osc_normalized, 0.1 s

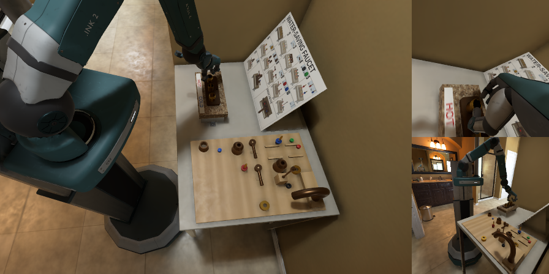R 277 490 115, 0 0 -100, 43 90 0, 15, tips 17 26 106, 17 68 108, 6 43 73. Base. Camera 408 -139 772, -10 46 -88, 97 26 2

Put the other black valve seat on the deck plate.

[0.000, 0.001, 0.023, 0.000, 0.000, 0.000, 0.69, 0.000, 0.000, 0.000, 0.000, 0.000, 0.000, 0.000, 0.000, 0.000, 0.000, 0.000, 0.000]
